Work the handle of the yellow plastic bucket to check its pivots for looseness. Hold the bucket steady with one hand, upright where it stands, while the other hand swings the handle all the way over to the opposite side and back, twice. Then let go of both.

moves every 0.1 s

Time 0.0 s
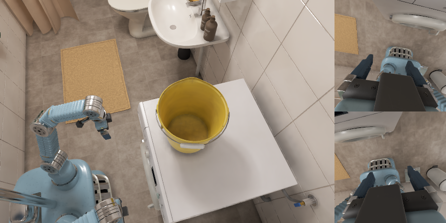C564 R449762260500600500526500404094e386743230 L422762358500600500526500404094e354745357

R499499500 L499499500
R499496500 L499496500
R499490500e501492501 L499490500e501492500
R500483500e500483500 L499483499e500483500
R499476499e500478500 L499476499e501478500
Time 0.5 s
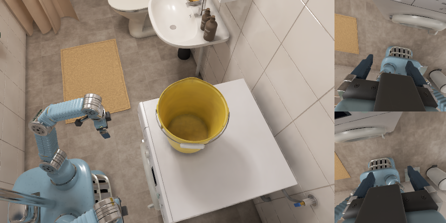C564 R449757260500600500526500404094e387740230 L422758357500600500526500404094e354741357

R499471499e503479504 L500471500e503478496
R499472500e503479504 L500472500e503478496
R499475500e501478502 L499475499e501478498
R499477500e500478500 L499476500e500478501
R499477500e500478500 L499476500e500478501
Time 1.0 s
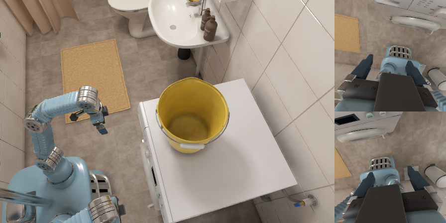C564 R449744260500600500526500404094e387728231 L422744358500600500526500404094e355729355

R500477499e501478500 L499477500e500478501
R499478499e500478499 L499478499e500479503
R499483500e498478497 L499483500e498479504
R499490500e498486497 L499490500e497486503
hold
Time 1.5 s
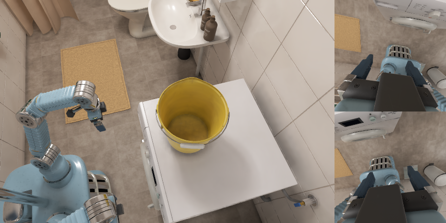C564 R449736260500600500526500404094e386717230 L422736358500600500526500404094e354719357

hold
hold
hold
R508498507505498496497 L503497496503504497494
R519498516510495493490 L508496491506509493482
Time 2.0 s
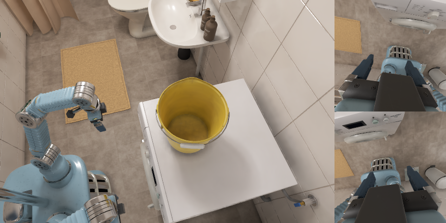C564 R452736262503600505528503404085e387717230 L423736357503600503523502403084e353719356

R532498525515492489500 L515494487510515488500
R541497532519490486493 L521493485513518485487
R543494534521488484500 L525491484515520484500
R541491534521488483494 L526489485516520483488
R539488533520489483500 L528486486516519482500
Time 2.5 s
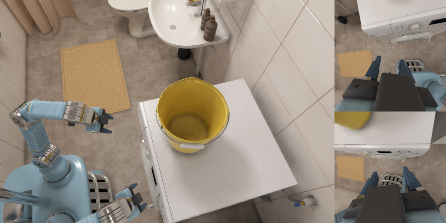C564 R472734278523589539550524417071e392719231 L436733349533592521493525403052e349717354

R536486531519489484493 L528484487516518482488
R533485528518489484500 L529481488517518482500
R531484526518490484493 L529479488517518482488
R528484524518491484500 L529476487517517482500
R526485523517490484500 L530474487518517482500
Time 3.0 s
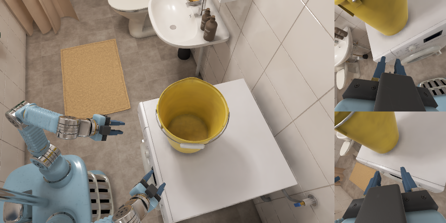C564 R488728291533567566569530434057e398722231 L450724343564571529478554419028e345716354

R523485521516491484500 L529473487519516482500
R522485519515492484500 L528473487519516482500
R520487517515492484500 L527472486519517482500
R518488515515492484500 L526472485519517482500
R516489514514493485500 L525474484519516483500
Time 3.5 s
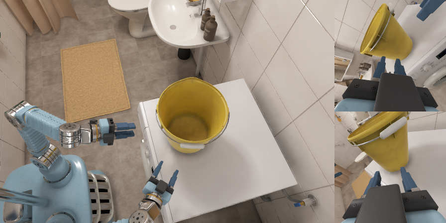C564 R500722302536534587587522456057e405725229 L466709334592533523481586453028e344716354

R515491513514493485500 L524477484520516484500
R514493512514494484500 L523481484520517485500
R512494511514495484500 L521484484521517486500
R509494509513496486500 L517490486519515488500
R507495506512497487500e512510499 L514495487517514490500
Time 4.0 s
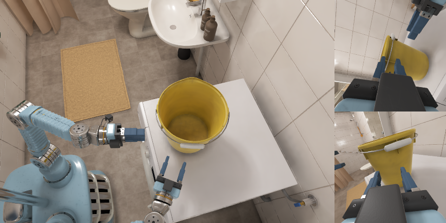C564 R507719307532503595595506468057e412731227 L477702325600505501495599490028e346717354

R505496504510498489500e509508500 L510499491513511493500
R503497503507499492500 L507501496509508496500
L503500498
hold
hold
L499499500
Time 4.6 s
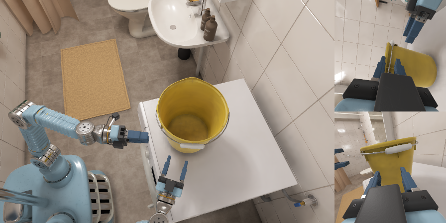C564 R508719308530492595595500470057e415733227 L480702324600500492500600502028e347717355

hold
hold
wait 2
R498497500 L498497500
L498496501
R498497500
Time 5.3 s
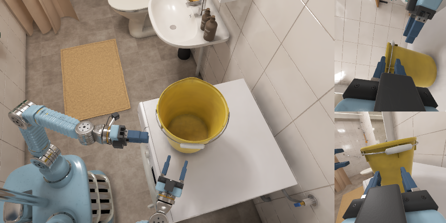C564 R508718308530492595595500470057e415733227 L480702324600500492500600501028e347717355

L499498500
hold
hold
R501498507 L503499504500500500494
R503498514 L507499508500501500500
R506498521 L511499511
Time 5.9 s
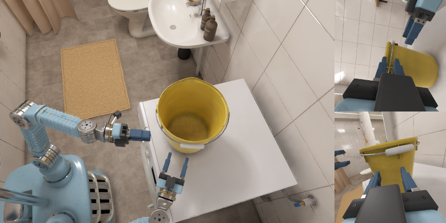C564 R509718312530492595595500470057e416734229 L482702326600501492500600501022e349717355

R506498522 L512498511
R506498522 L512499509499500500500
R505497519 L511499507
R504497515 L509498505
R502497511 L507499503
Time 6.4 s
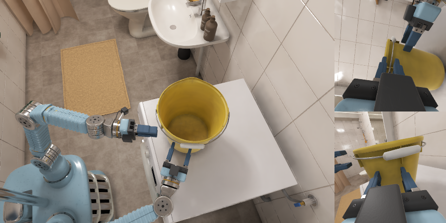C564 R513717322530492595595500470057e421738237 L489702330600501491499600500022e354718355

R501495507 L506498502
R500492505501500499500 L506498502
R500492503 L505498501
R499493502 L503498501
R499495501
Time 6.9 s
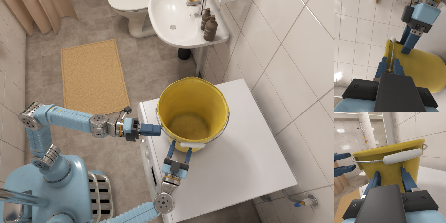C564 R513715324530492595595500470057e423740240 L491702330600501491499600500022e357719354

hold
hold
hold
L503499501
L507500502501500499500
L506500501
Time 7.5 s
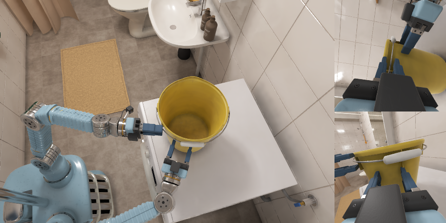C564 R513715324530491595595500470057e423740240 L494703331600500491500600501022e358720354

L502499500
hold
L498498500500500500485
hold
hold
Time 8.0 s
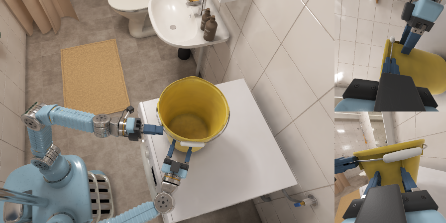C564 R513715324530491595595500470057e423740240 L494703331600500491500600501004e359720354

hold
L499499500500500500497
hold
hold
L499498500499500500509
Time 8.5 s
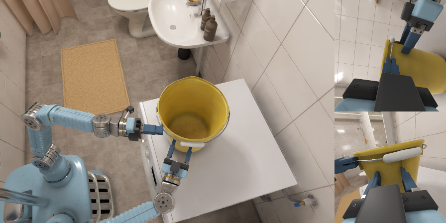C564 R513715324530491595595500470057e423740240 L494703331600500491500600502003e359720354

hold
hold
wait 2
L499495499497500500500
L499491499492500500500
L499486501485500500500
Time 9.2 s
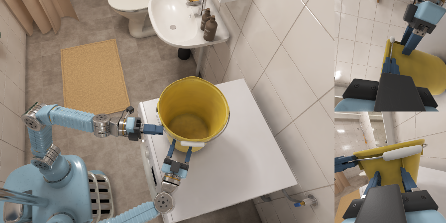C564 R513715324530491595595500470057e423740240 L494702331600500491499600498004e359720354

L499481503479500501500
L499477505474500501500
L499475508471500501500
L500474511470500501500
L500475514470500501500
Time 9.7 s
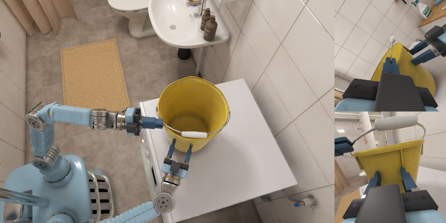C564 R513715324530491595595500470057e423740240 L494690334600499491497587451004e363721355

L500478516469500501500
L500480518469500501500
L500482521469500501500
L500485522469500501500
L500488523470500502500
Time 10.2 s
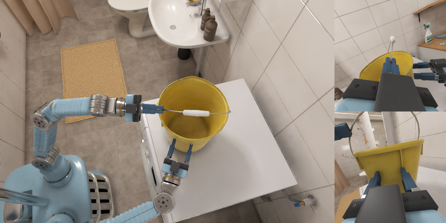C564 R513715324530491595595500470057e423740240 L494682343600497492495552415004e367723356

L501490525470500502500
L501493526470499502500
L501496526470499502500
L500499525470500502500
L501502525469500501500
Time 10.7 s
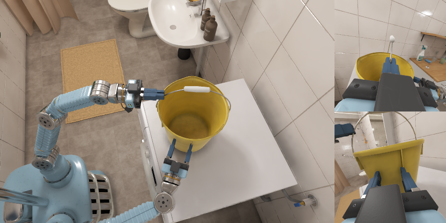C564 R513715324530491595595500470057e423740240 L495678356600497494494499400004e371726358

L501505525469500501500
L500508524470500502500
L500511523470500502500
L500513522470500502500
L500515519470500502500
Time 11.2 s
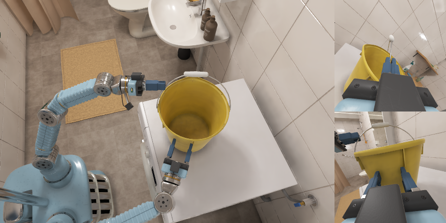C564 R513715324530492595595499470057e423740240 L496682369600497496495445417004e370727363

L499516518470500502500
L500518516470500502500
L500520514470500502500
L499521511470500501500
L499522509471500501500
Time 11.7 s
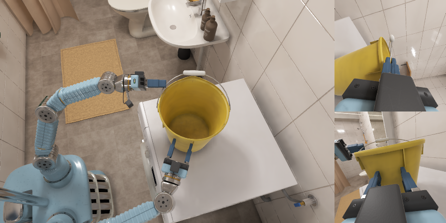C564 R513715324530491595595500470057e423740240 L496694378600499497497407463004e365726367

L499521506473500501500
L500521503476501502500
L503523501482501505500
L505523500489501506500
L504520499495501507500
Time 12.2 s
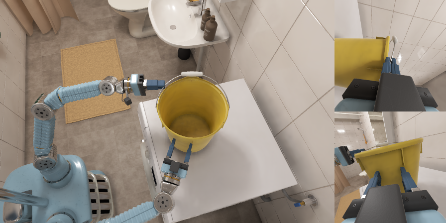C564 R513715324530491595595499470057e423740240 L495698380600494498494400502005e361726369

hold
hold
hold
hold
hold
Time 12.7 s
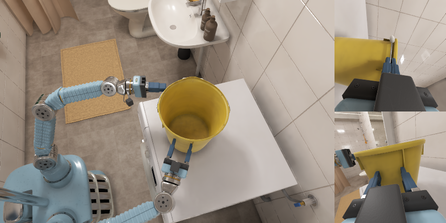C564 R513715324530491595595500470057e423740240 L496703380600500497500400503004e362726368

hold
L499497499
hold
hold
hold
L499495499504500499500
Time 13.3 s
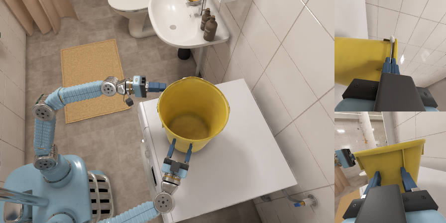C564 R513715324530491595595500470057e423740240 L496703380600500497500400503004e362726368

L499491499509500499500
L499486498515500499500
L499481496520500499500
L499477494525500498500
L499475491529500498500
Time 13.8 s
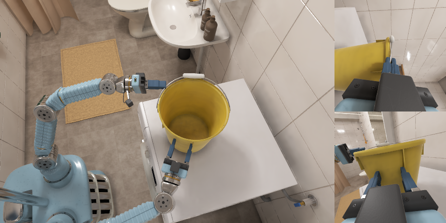C564 R513715324530491595595500470057e423740240 L496697379600499497499402478004e364726367

L498474488531500498500
L498476485531500498500
L498478483531500498500
L498480481530500498500
L499482480530501498500
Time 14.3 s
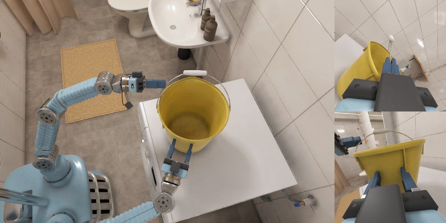C564 R513715324530491595595500470057e423740240 L496684371600497496496433426004e369726363

L499484478530501498500
L498487477531500498500
R498498500500500500500 L497489475531500498500
L498493474530500499500
L498496474530500499500
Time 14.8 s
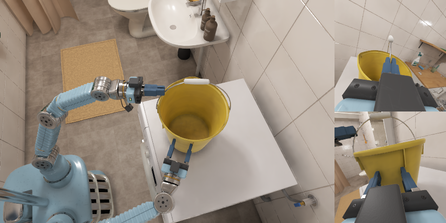C564 R513715324530492595595500469057e423740240 L495678359600497495494483402004e371726358

L498499473531500498500
L498502474531500498500
L498505475531500499500
L498508476531500499500
L497510477530500499500
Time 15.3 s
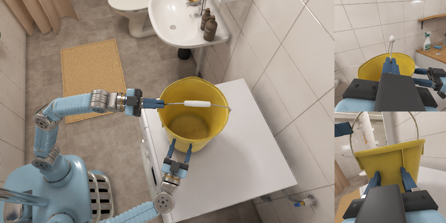C564 R513715324530492595595500470057e423740240 L495680346600497493495539408004e368723355

L497512478530500499500
L498514480530500498500
L498516481531500498500
L498518483530500499500
L498519485530500499500
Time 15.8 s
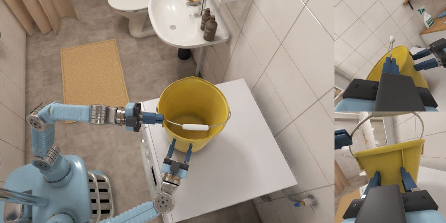C564 R513715324530492595595500470057e423740240 L494687336600498492496579439004e363721354

L498521488530500498500
L498522490530500498500
L498520493527500498500
L499521495523500500500
L499522497517499503500
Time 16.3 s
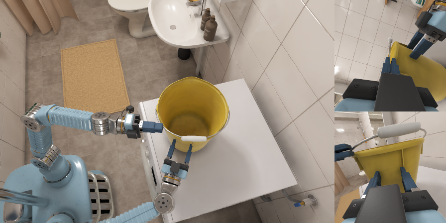C564 R513716324530492595595499470057e423740240 L493696331599495490504599490005e359719353

L501522500511498504500
L502521501506499505500
hold
hold
hold
